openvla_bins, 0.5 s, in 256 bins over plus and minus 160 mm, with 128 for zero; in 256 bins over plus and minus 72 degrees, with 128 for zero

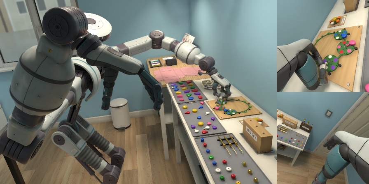R -21 29 597, 14 92 37, 98 -7 -19, 119, tips 21 -14 152, 30 130 154, 6 130 155. L 562 38 1491, 13 92 38, -72 -17 67, 7, tips 24 -38 134, 27 -74 135, 9 -56 79. Camera 1546, -13 -92 -37

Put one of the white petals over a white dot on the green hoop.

128 128 128 128 128 128 255 128 128 128 128 128 128 128 128 128 130 130 128 128 129 128 0 128 128 128 128 128 128 128 128 128
